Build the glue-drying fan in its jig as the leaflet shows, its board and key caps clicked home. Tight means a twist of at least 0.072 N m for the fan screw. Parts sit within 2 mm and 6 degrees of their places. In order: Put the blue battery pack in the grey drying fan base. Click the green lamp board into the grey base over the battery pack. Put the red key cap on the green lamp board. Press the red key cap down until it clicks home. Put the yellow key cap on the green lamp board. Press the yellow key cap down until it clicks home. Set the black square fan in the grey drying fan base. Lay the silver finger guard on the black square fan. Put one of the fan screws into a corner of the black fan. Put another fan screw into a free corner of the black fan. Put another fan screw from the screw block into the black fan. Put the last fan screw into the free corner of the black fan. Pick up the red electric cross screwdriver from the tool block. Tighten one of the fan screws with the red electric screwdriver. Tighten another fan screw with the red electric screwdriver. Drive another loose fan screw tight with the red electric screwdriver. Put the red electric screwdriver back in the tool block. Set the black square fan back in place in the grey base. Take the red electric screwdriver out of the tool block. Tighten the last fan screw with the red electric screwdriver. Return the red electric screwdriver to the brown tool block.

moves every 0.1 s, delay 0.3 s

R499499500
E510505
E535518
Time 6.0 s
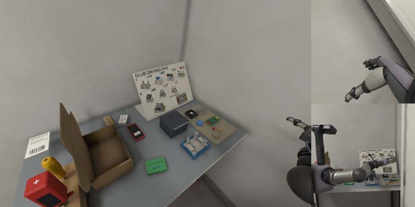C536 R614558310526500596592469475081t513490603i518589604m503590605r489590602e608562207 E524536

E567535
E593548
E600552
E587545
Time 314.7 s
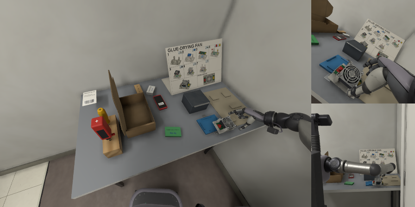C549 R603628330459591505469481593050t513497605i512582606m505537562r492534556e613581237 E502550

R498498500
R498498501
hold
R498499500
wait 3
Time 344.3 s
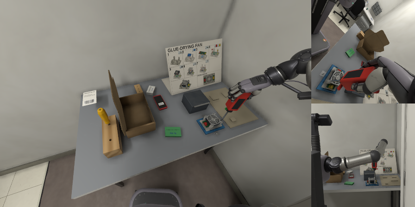C549 R587590332500599514400500502036t511511604i517560605m503560605r490560602e608561256 E502550

R500506501499501500500
hold
hold
R500505500499501499500t504530493i501482495
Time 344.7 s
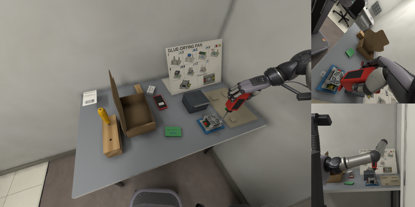C549 R587591332500599514400500502036t510511604i517559605m503560604r489560602e609561256 E502550

hold
hold
R500505501499501500500
hold
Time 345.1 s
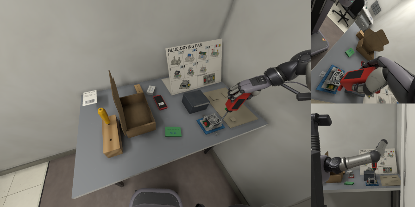C549 R587591332500599514400500503036t510511604i518559606m503560604r490560602e609561256 E502550

Rt504531493r500496499
R500505500500501500500
hold
hold
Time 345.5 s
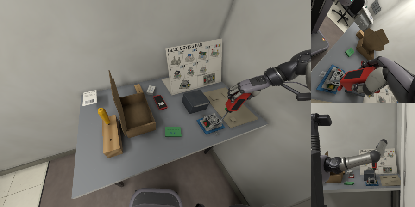C549 R587591332500599514400500504036t510511604i519559606m503560604r490560602e609561256 E502550

R500505501499501500500t505531492
hold
R500505501499501500500
R500505500499501500500
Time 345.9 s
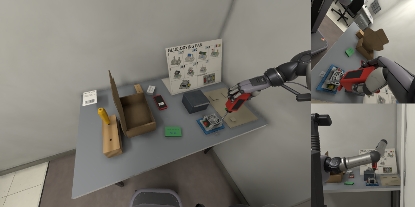C549 R587591332500599515400500505036t511510604i519559606m503560604r490560602e609562256 E502550

hold
R500505500499501500500
hold
R500505500499501500500
